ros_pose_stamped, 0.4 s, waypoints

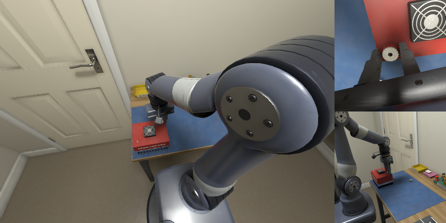R 347 114 108, 0 -1 -100, -14 99 -1, 31. Base. Camera 14 141 624, 60 -10 -80, -17 -99 0
pose: {position: {x: 0.3469, y: 0.1141, z: 0.1083}, orientation: {x: -0.069, y: 0.998, z: -0.005, w: 0.002}}
gripper: {position: 0.0314}
base: {forward: 0.0000, left: 0.0000, turn_left: 0.000}

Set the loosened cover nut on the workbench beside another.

pose: {position: {x: 0.3472, y: 0.1144, z: 0.1087}, orientation: {x: 0.230, y: 0.973, z: -0.002, w: 0.001}}
gripper: {position: 0.0202}
base: {forward: 0.0001, left: 0.0000, turn_left: 0.000}
